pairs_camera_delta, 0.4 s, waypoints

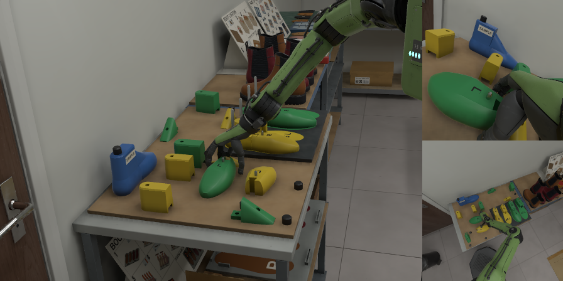R 41 81 1560, -5 97 26, -95 -12 28, 78, tips 15 0 124, 24 93 125, 6 93 126, -10 40 66. Base. Camera 746, -7 -91 -41

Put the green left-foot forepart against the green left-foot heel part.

position x=-5 y=-69 z=-31 rotation rx=+0.0 ry=+0.0 rz=+0.1 grip=+1 thumb thumb_x=+0 thumb_y=+0 thumb_z=+0 index index_x=+0 index_y=+0 index_z=+0 middle middle_x=+0 middle_y=+0 middle_z=+0 ring ring_x=+0 ring_y=+0 ring_z=-1 | base forward=+0 left=+0 turn_left=+0.0
